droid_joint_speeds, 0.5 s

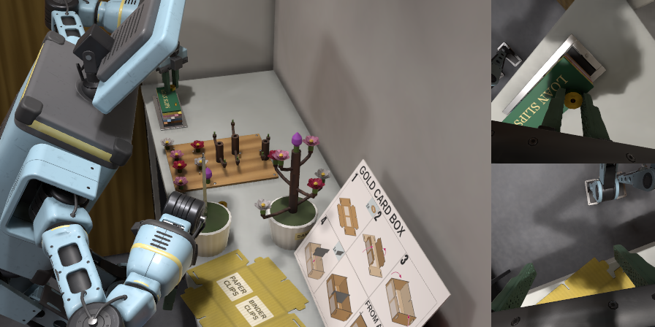R joints 93 74 -56 144 100 -103 70, 289 -296 78, -20 0 -98, 0 100 0, 110. L joints 99 117 -76 120 96 -79 -45, 270 573 69, 0 0 -100, 75 66 0, 23. Torso joints 325. Base. Camera 390 -1347 1183, 5 80 -60, 100 -6 0

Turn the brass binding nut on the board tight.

[-0.02, 0.00, -0.01, 0.00, -0.02, 0.01, -0.01, 0.00, 0.04, -0.01, -0.04, -0.01, -0.02, -0.02, -1.96, 0.86, 0.006, 0.000, 0.000, 0.000]
